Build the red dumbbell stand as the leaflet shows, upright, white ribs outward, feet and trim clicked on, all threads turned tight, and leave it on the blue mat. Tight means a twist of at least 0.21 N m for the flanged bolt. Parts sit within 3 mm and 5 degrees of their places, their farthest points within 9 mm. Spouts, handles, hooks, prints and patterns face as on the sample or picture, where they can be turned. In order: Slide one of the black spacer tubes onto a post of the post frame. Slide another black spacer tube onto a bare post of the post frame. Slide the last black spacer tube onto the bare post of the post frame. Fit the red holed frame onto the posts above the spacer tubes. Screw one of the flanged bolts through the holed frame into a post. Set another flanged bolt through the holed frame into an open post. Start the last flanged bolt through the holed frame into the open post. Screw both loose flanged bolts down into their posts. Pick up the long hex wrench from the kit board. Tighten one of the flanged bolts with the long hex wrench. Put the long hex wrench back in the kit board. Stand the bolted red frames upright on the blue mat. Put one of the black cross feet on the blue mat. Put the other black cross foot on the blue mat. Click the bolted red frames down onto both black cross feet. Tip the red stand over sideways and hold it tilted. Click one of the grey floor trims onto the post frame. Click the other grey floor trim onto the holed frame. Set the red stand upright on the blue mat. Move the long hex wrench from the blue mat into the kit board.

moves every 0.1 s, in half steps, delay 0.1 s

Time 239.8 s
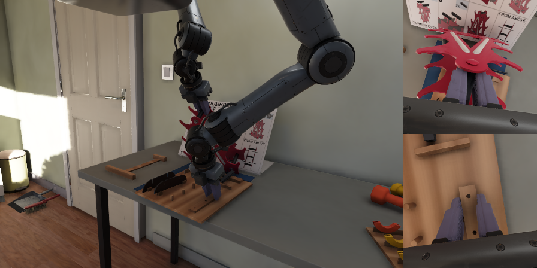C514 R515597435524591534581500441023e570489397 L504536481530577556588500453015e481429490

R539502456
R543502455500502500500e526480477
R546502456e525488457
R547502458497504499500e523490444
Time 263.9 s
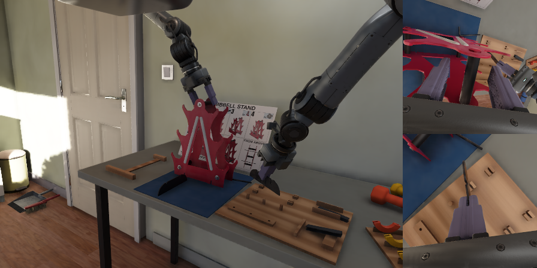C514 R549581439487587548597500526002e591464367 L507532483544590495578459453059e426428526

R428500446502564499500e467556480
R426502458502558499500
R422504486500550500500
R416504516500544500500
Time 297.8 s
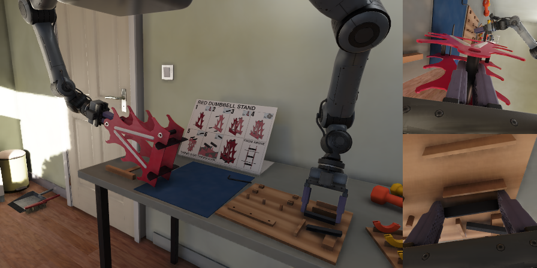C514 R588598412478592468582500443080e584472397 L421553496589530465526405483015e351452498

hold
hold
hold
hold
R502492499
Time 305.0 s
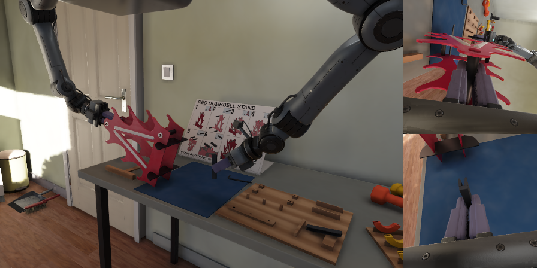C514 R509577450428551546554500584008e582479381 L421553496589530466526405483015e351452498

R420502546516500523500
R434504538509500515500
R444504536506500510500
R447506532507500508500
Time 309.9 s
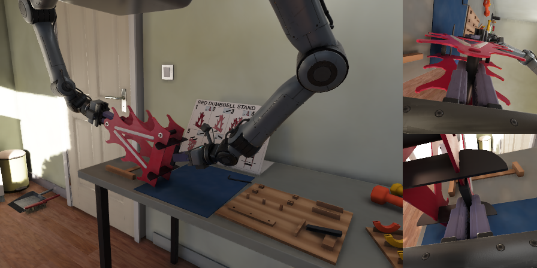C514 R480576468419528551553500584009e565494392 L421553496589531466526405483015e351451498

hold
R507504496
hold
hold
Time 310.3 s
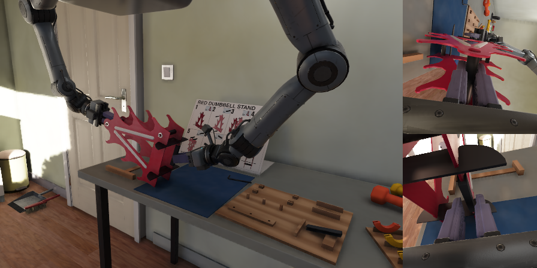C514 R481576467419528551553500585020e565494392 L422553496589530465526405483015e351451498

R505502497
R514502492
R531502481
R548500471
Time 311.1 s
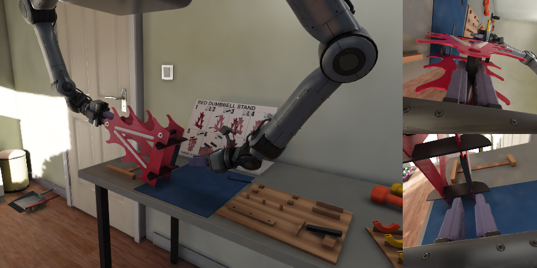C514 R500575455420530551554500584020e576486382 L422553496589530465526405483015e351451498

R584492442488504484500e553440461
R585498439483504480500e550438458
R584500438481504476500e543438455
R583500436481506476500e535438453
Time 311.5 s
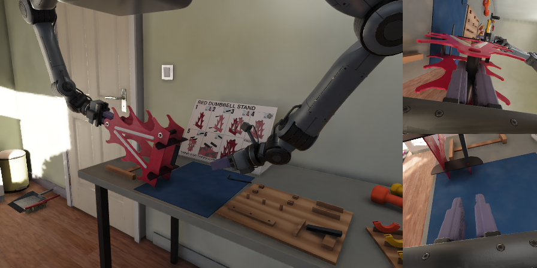C514 R518573442427548549556501583020e587472372 L422553496589530465526405483015e351452498

R583500436481506476500
R586500437480504475500
R586500437480504475500
R586498437480506475500
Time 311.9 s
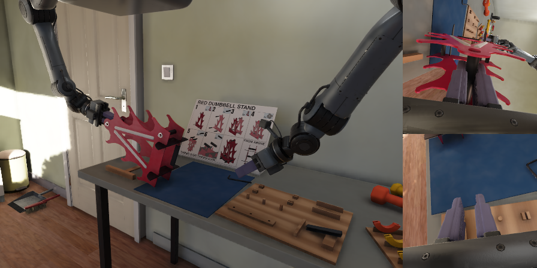C514 R537573427440568543560502580020e592459362 L422553496589530465526405483015e351452498

R584498438481506476500
R586498437481506476500
R586504434480506475500
R585512435479504473500
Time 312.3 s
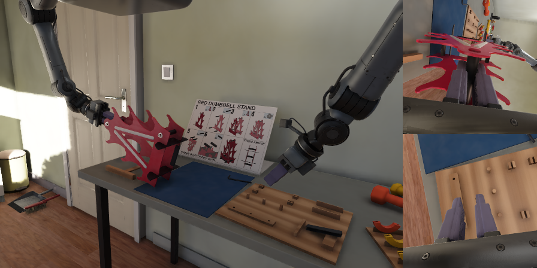C514 R556573413457583534565502576020e593449352 L422553496589530465526405483015e351452498

R582526439479504473500
R579542445480506475500
R567548453482506478500
R552546462484504482500e502512520
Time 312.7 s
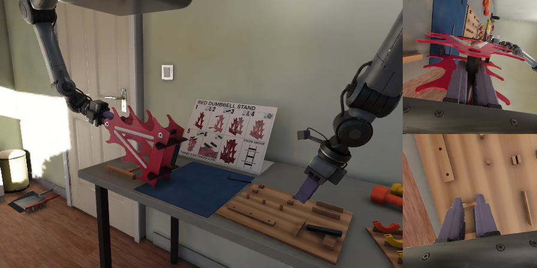C514 R573581401474594523568501574020e593449350 L422553496589530465526405483015e351452498

R538536470489502486500e502512520
R525522483494502490500
R515510491
hold
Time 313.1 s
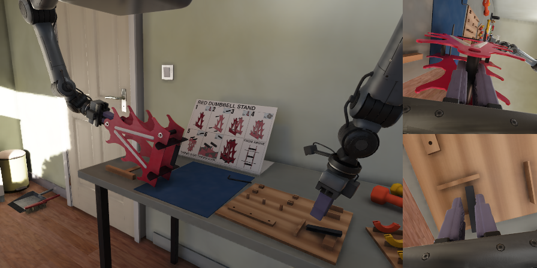C514 R579587396482597517569500572020e593450353 L422553496589530465526405483015e351452498

R502500499499500498500
hold
hold
R500508500500500500508
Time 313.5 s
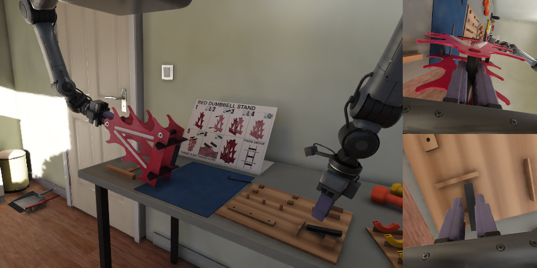C514 R579587396483597517569500572020e593451353 L422553496589530465526405483015e351452498

R500516500
R498524501
R499530498
R500526500
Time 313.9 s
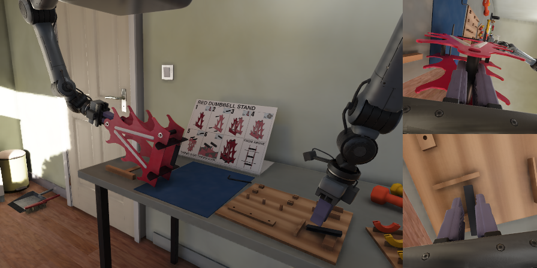C514 R578592396483597517569500572028e593454356 L422553496589530465526405483015e351452498

R502518499
R503512501
R502510499
hold
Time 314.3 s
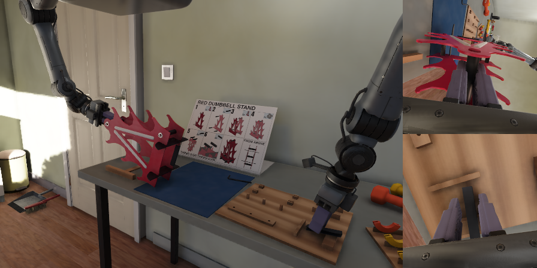C514 R578596396483597517569500572028e592457358 L422553496589530465526405483015e351452498

hold
hold
R502500499498500501481
hold
hold
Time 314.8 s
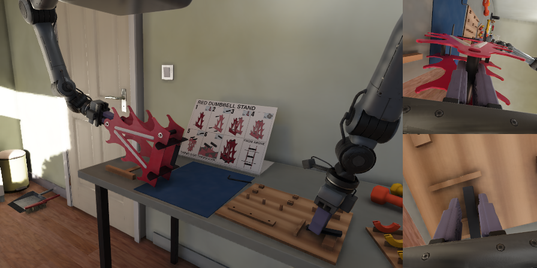C514 R578596396482597516569501572028e592457358 L422553496589530465526405483015e351452498

hold
hold
hold
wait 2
R500494500
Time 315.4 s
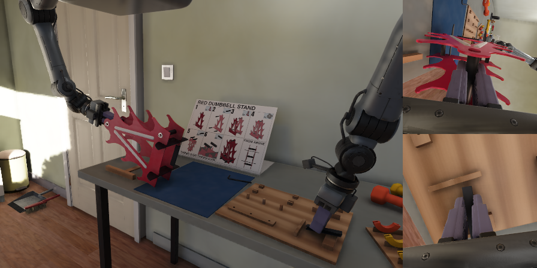C514 R578596396482597516569501572013e592457358 L422553496589530465526405483015e351452498

R500484500
R503478505503498501500
R506478513505496504500
R509484527508494509500
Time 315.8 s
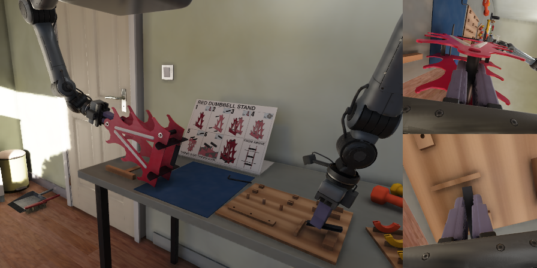C514 R579592397481597518568500573013e593454356 L422553496589530465526405483015e351452498

R515492545511490514500
R517498555513486518500
R517500560515484517500
R516506549513488513500
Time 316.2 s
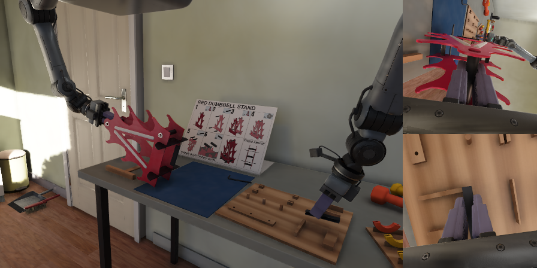C514 R582591409467591524560500580013e593457363 L422553496589530465526405483015e351452498

R511514533509492511500
R506520517
R502524508503498501500
R500522500
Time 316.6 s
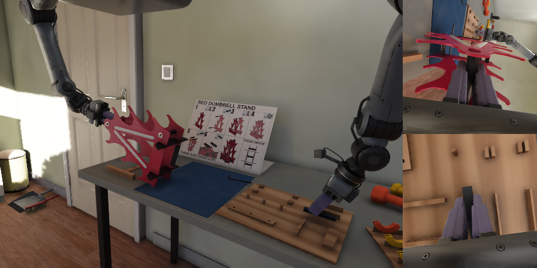C514 R583595414462588527557500582013e592463369 L422553496589530465526405483015e351452498

R501516497
hold
R502502499
hold
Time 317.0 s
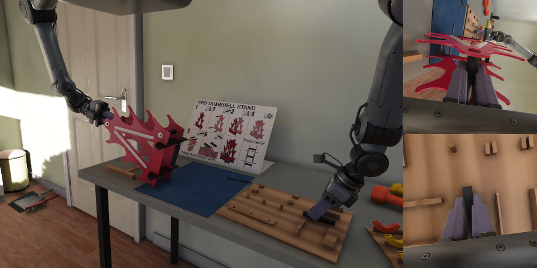C514 R583597414462588527557499582013e591464369 L422553496589530465526405483015e351452498

hold
R500500500498500501515
hold
hold
R502500499
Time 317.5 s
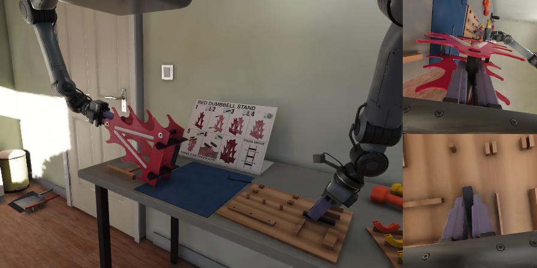C514 R583597414461588526557500582017e591464370 L422553496589530465526405483015e351452498

hold
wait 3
R500498500
R500488500
R502478499
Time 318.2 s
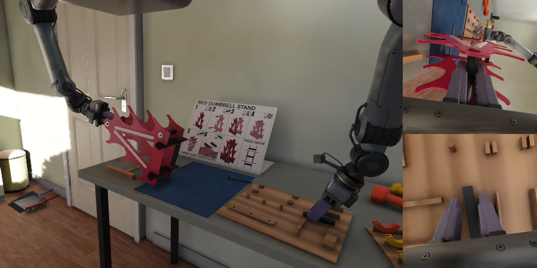C514 R583597414461588526557500582028e591464369 L422553496589530465526405483015e351452498

R504470500499504498500
R503468501496510498500
R504478502490522499500
R505492501483536499500
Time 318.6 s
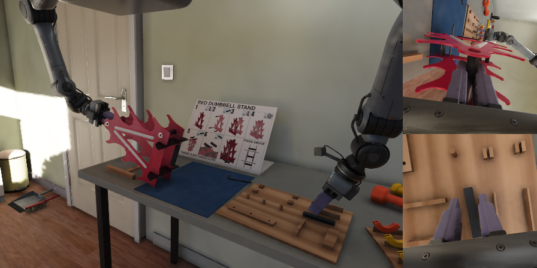C514 R584591414464589527562502579028e593459365 L422553496589530465526405483015e351452498

R508500502477550497500
R507500500474560495500
R510500501468570494500e503494501
R511500498465578493500
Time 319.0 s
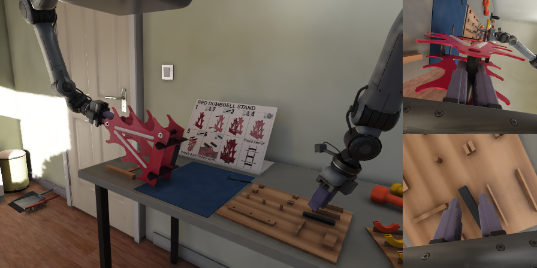C514 R585590414476595522588511546028e593458364 L422553496589530465526405483015e351452498

R510498501464580494500
R510498497464578494500
R509498499465574493500
R505498497468568494500
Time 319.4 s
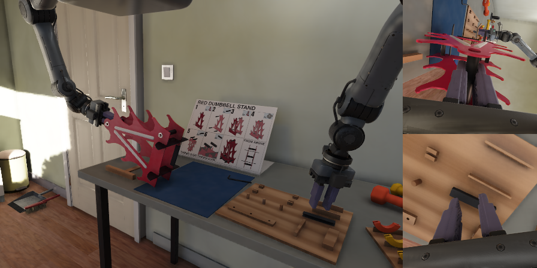C514 R587590414490599505598511485028e593460368 L422553496589530465526405483015e351452498

R503498498476556496500
R503498498481544495500
R502498499485530498500
R502500499492516498500
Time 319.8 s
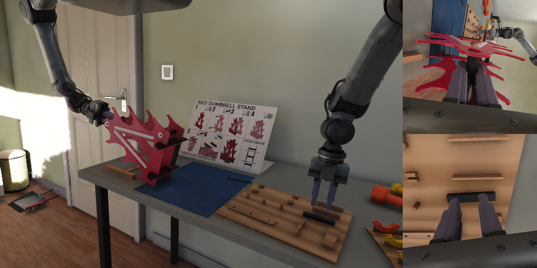C514 R588590413492599491585502447028e592463373 L422553496589530465526405483015e351452498

R502500499497508499500
hold
hold
hold
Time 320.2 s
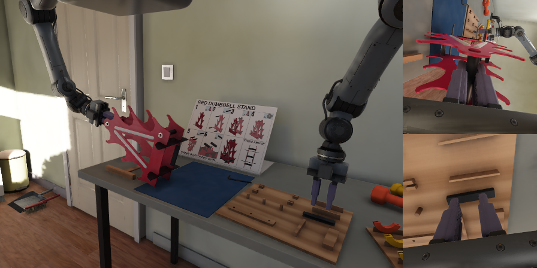C514 R588590413492599489582500443028e592463374 L422553496589530465526405483015e351452498

R502500499500498500540
R502500499500500500540
R500500500500500500540
R500500500500500500540
R502500499500500500540
R502498499500500500533
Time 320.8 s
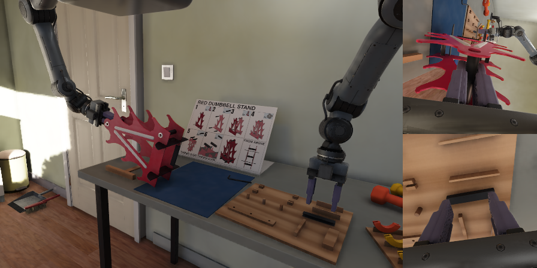C514 R588590413492599489582500443068e592463374 L422553496589530465526405483015e351452498

hold
hold
R502504499
R502508499
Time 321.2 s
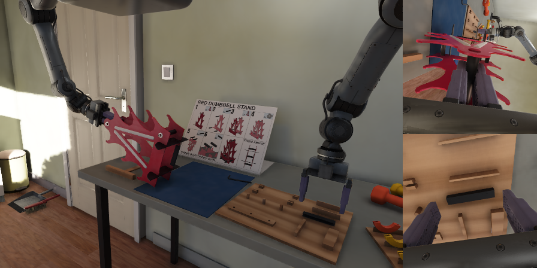C514 R588590413492599489582500443094e592463374 L422553496589530465526405483015e351452498

R500514500
R498518501
R500520500
R503520501
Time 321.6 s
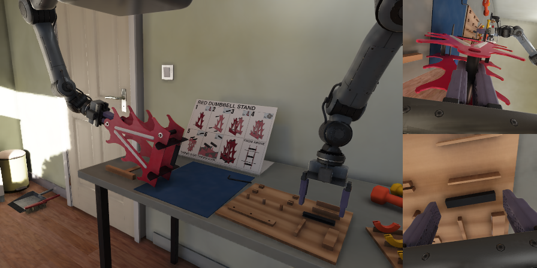C514 R588593413492599489582500443094e591466376 L422553496589530465526405483015e351452498

R501520502
R500518500
R502514499
R502510499
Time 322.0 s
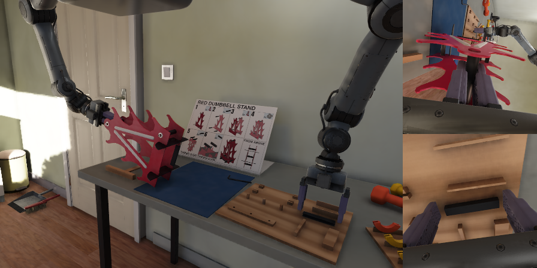C514 R588597413492599489582500443094e589468377 L422553496589530465526405483015e351452498

hold
hold
R500500500
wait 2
R502500499500500500484
R501496497
